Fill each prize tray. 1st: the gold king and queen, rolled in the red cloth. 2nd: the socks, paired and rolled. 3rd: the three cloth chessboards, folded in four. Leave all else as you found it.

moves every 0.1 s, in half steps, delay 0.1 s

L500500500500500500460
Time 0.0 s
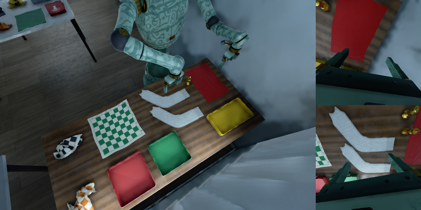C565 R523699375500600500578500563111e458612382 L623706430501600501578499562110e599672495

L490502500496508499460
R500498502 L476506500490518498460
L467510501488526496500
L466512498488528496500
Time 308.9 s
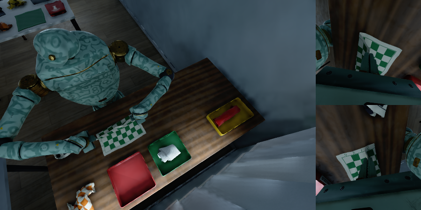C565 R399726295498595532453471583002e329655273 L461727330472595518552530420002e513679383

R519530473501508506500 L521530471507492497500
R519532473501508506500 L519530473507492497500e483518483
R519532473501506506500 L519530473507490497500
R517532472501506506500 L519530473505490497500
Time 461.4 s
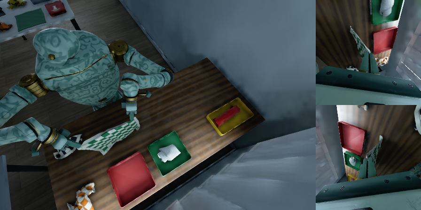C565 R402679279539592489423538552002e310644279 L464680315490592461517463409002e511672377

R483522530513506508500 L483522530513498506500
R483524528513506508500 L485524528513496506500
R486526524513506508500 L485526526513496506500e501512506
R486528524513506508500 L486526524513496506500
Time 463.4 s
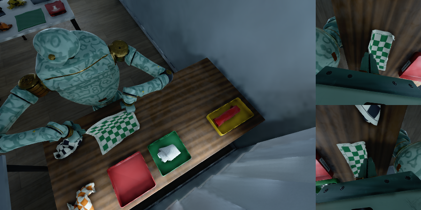C565 R388710303511597524435489575002e310656277 L449711339474597502537512408002e511684385

hold
hold
hold
hold
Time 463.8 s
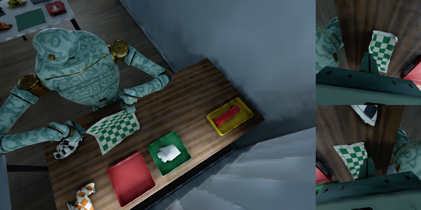C565 R387712304510596525436487576002e311657277 L449713340473596504537514408002e511686386

hold
hold
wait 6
R502502500500500502500 L500502500
R507512493503500505500 L507512493506496501500
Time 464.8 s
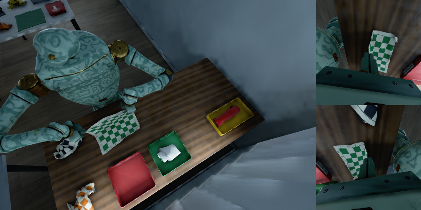C565 R387712304510596525436487576002e311657277 L449713340473596504537514408002e511686386

R515524484507500505500 L515524484510494502500
R518532479507500507500 L517532481512494502500
R518532477505500507500 L517532481510494502500
R518530477505500505500 L519530481508494501500
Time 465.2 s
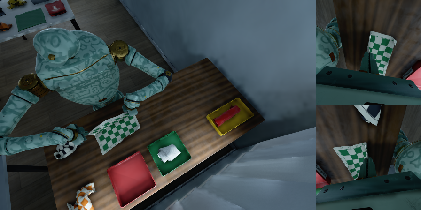C565 R391717301505595529437480575002e317660275 L452718337472595510540522411002e510688385

R518530477505502505500 L518530479508496501500
R518532477503504505500 L518530477506496499500
R518532475503502505500 L518530477506496499500
R518530475503502505500 L518530479506496501500
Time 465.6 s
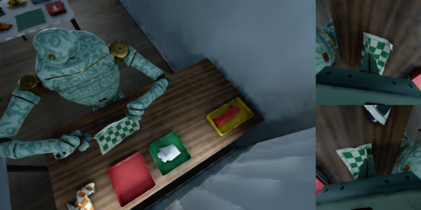C565 R394723296502594533439475575002e321663274 L456724332471595514543526414002e508690384

R520530477503502505500 L518530479506496501500
R518530475501502504500 L518530479504496501500e485520491
R518530475501502504500 L518530477504498499500e484520489
R518532475 L518530477504498499500
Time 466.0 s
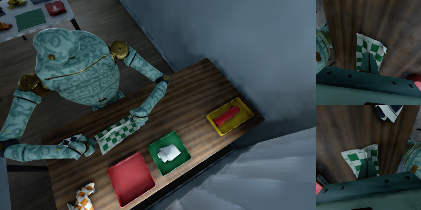C565 R399730291499593536440471575002e328666274 L459731328469593518545531416002e506694382

R518532475500502502500 L518532477504498499500
R518532475500502502500 L518532477502498498500
R519530473501500504500 L518530477502498498500
R516530474 L518530477502498498500
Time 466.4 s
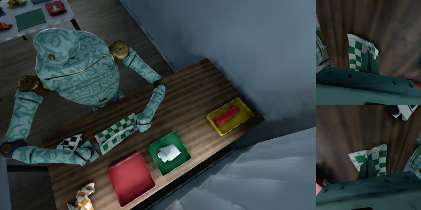C565 R403737285498593537442469575002e334669273 L463738322469593521546533418002e502697379

R516532474498500502500 L516530476
R516532474498500502500 L516532478500500498500
R516528478 L515530480501500496500
R510518488498500502500 L510518488
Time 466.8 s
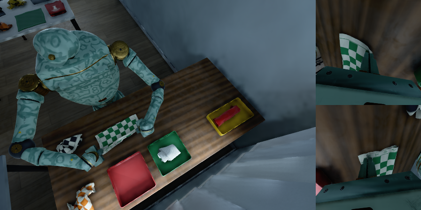C565 R407744279496593537442467575002e341672274 L467745317470593522547535419002e498699376

hold
R500498500
hold
L500500500
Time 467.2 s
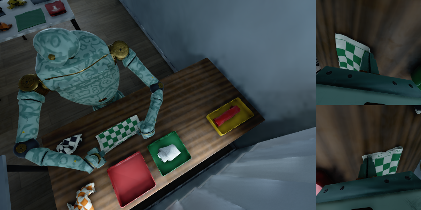C565 R408746277495593536443468575002e344673274 L468747315471593522547534419002e497700374

hold
hold
R492502501 L489500506
R486506500 L480500509
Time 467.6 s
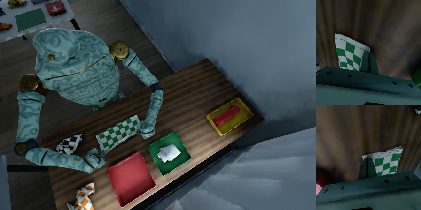C565 R408746277495593536443468575002e343673274 L468747315471593522547534419002e497700374

L485500508
R496502501
hold
hold
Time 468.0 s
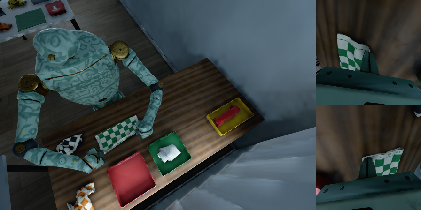C565 R407747277495593536443468575002e342673274 L466748317471593522547534419002e497700375

hold
R500500500500500500518 L500498500500500500518
hold
hold
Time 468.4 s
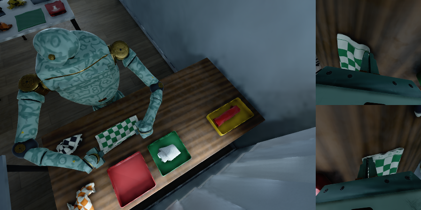C565 R407747277495593536443468575019e342673274 L466748316471593522547534419004e497700375

hold
hold
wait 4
R503498492498500498500 L503498492498500500500
R509498485496500497500 L509498485496500499500
